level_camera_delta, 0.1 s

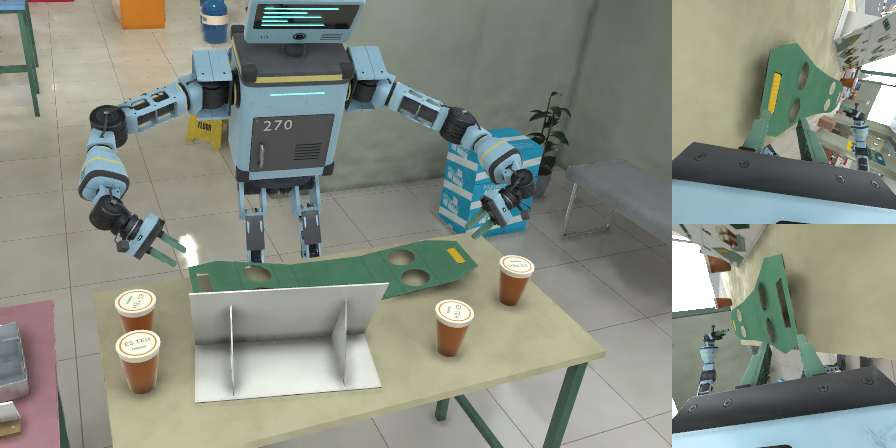R -362 966 1463, 83 56 -2, -56 81 -18, 37. L 469 968 1685, -71 58 -40, -57 -81 -17, 38. Base. Camera 1073, 3 50 87, 100 -6 0

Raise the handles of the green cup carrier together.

R501503500500500500500 L499503500500500500500
